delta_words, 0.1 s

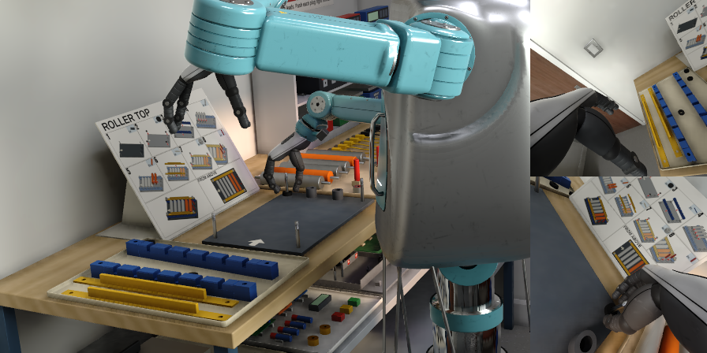R 7 591 2080, 0 100 0, -99 0 16, 31, tips 15 23 125, 21 69 126, 4 69 126. L -114 287 1430, 0 100 0, 99 0 -16, 96, tips 15 12 123, 21 -106 124, 4 -106 125. Base. Camera 623, -2 26 97, 100 8 0

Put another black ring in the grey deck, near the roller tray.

R up 28 close 1t500501500i500500500m500500500 L right 0 B500500500
